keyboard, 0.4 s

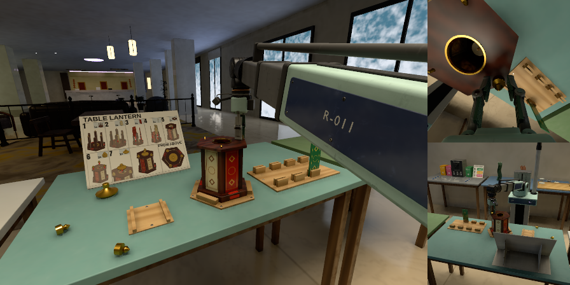R 93 161 699, 0 100 0, 37 0 93, 33. Camera 365, 0 26 97, 100 2 0

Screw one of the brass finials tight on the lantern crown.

> q48
